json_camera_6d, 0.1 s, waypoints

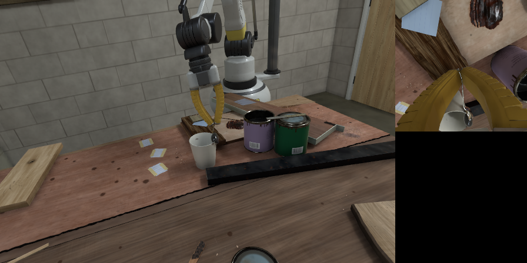R 51 -25 690, 24 92 31, 97 -22 -11, 0. Camera 380, -12 -87 -47
{"arm": {"position": [0.051, -0.025, 0.690], "rotation": [0.033, -0.331, 0.943, 0.969, -0.219, -0.111], "gripper": 0.000}}

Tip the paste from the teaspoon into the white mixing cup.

{"arm": {"position": [0.051, -0.022, 0.692], "rotation": [0.022, -0.329, 0.944, 0.984, -0.161, -0.079], "gripper": 0.000}}
